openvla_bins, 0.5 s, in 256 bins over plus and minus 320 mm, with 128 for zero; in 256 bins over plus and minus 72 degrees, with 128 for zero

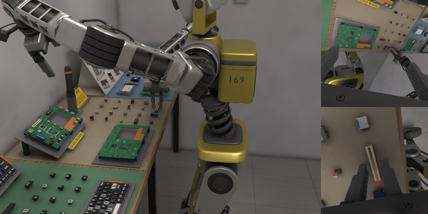R -15 -7 1700, 2 91 41, 98 6 -17, 22. L -319 -147 1131, 20 54 81, -2 -83 56, 110. Base. Camera 1569, -2 -91 -41

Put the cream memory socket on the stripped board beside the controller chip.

128 129 128 128 128 128 1 128 128 128 128 128 128 255 128 128 128
